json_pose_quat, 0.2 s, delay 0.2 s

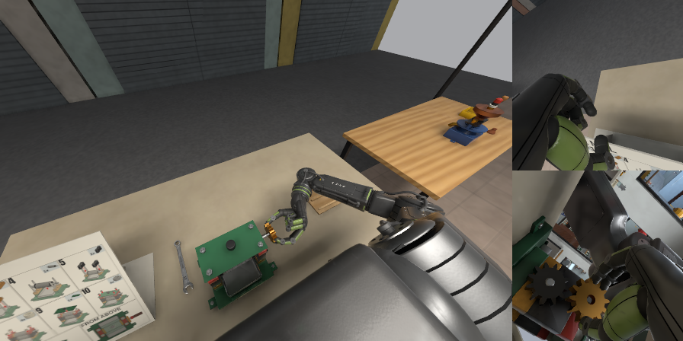R 255 -185 926, 1 100 -3, -100 1 -9, 39, tips 15 17 124, 23 72 125, 7 71 125, -10 43 56, -22 41 51. L 412 334 1159, 0 0 -100, -83 -56 0, 14, tips 17 -26 106, 17 -68 107, 6 -43 74, -10 -40 66, -21 -39 59. Base. Head -28 47. Camera 92 -37 1423, 60 -32 -73, -47 -88 0
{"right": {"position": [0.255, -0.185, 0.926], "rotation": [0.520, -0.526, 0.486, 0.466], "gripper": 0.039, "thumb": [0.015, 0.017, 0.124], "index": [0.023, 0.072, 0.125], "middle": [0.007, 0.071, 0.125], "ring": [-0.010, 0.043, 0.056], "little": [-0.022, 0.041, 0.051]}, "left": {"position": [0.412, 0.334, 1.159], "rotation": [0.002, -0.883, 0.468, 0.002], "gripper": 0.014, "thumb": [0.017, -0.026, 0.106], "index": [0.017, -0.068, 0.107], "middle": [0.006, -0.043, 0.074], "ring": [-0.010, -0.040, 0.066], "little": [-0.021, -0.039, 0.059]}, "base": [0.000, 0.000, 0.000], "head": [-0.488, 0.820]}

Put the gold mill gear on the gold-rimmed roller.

{"right": {"position": [0.255, -0.174, 0.926], "rotation": [0.520, -0.525, 0.486, 0.466], "gripper": 0.025, "thumb": [0.018, 0.052, 0.114], "index": [0.022, 0.055, 0.121], "middle": [0.005, 0.053, 0.118], "little": [-0.021, 0.041, 0.051]}, "left": {"index": [0.017, -0.068, 0.108], "ring": [-0.010, -0.040, 0.067]}}
